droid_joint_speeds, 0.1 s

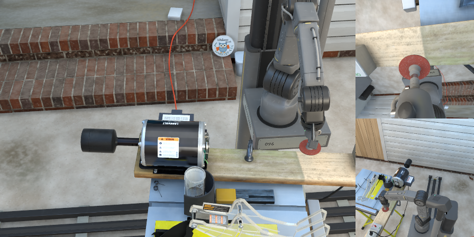R joints 39 -2 35 114 7 66 -7, 426 -2 1014, 2 10 -100, 0 -100 -10, 0. Torso joints 394. Base. Camera 1394 -444 2090, -72 3 -69, 6 100 -2

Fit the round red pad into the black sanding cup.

[0.21, -0.18, -0.41, -0.36, 0.68, 0.74, -0.67, 1.00, 0.000, 0.000, 0.000, 0.00]
